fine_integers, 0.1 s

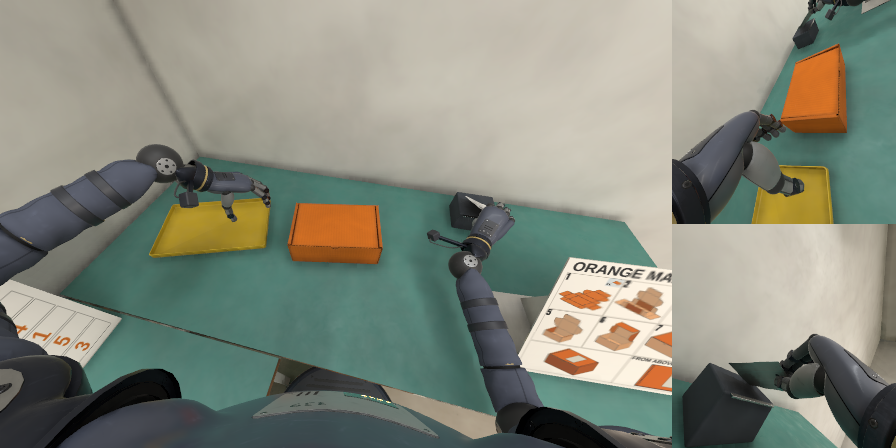R 599 -409 132, 71 -53 -47, 38 -28 88, 0, tips 15 41 125, 21 53 126, 4 52 126, -12 51 121, -28 49 109. L 516 273 172, 3 -5 -100, -60 80 -6, 80, tips 15 0 124, 21 -94 126, 4 -94 126, -13 -95 122, -28 -96 107. Base. Head 5 52. Camera 125 6 630, 62 5 -78, 8 -100 0
59860,-40928,13175,18832,9547,5653,0,1506,4063,12469,2064,5313,12565,385,5203,12558,-1209,5086,12121,-2782,4927,10920,51638,27320,17215,-9916,29608,-858,7962,1467,41,12435,2118,-9447,12574,402,-9396,12566,-1252,-9508,12184,-2769,-9614,10654,0,0,0,801,9017

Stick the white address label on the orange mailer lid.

58921,-40297,15666,18822,9539,5664,4,1536,4664,12313,2032,4898,12424,407,4973,12393,-1204,5066,12111,-2779,4921,10920,51651,27310,17214,-9916,29607,-858,7971,1474,39,12436,2115,-9467,12571,405,-9416,12566,-1249,-9529,12182,-2765,-9615,10672,0,2,1,804,9016
